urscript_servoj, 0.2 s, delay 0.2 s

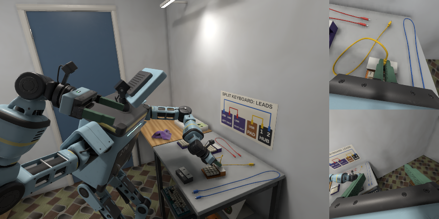R joints 65 98 31 112 -67 84 16, 344 -410 592, 86 29 -42, 33 -94 1, 110. L joints 111 26 -107 97 -144 84 -69, 617 173 57, 64 33 -70, 47 -89 1, 6. Torso joints 400. Base. Camera 622 -806 738, -30 90 -31, 95 30 -7
servoj([1.1302, 1.7065, 0.5377, 1.9603, -1.1637, 1.4589, 0.2877]) # right
rq_move(0) # right
servoj([1.9308, 0.4566, -1.8684, 1.6885, -2.5093, 1.4626, -1.1992]) # left
rq_move(240) # left
set_torso([0.400])
set_base([0.000, 0.000, 0.0000])

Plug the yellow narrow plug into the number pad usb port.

servoj([1.1248, 1.7124, 0.5365, 1.9572, -1.1616, 1.4517, 0.2850]) # right
servoj([1.9160, 0.4531, -1.8728, 1.6698, -2.5085, 1.4409, -1.2006]) # left
rq_move(254) # left
set_base([0.000, 0.000, -0.0002])
